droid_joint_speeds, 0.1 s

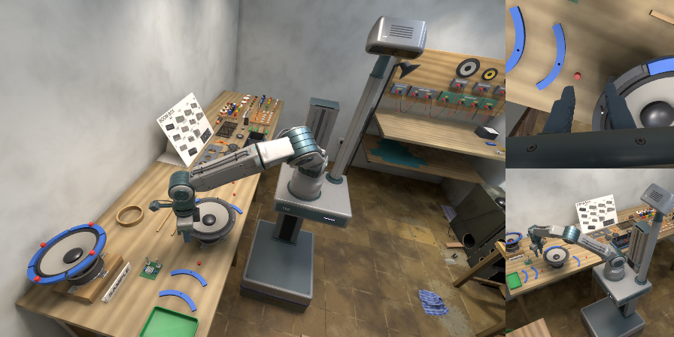R joints 13 48 -48 83 37 66 -2, 496 -392 153, 0 0 -100, -91 -42 0, 32. Torso joints 505. Base. Camera 944 -131 848, -78 -11 -62, -22 97 10

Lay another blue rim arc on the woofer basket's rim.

[-0.16, 0.40, -0.07, -0.04, 0.37, -0.16, 0.95, 0.70, 0.004, 0.000, 0.000, 0.00]
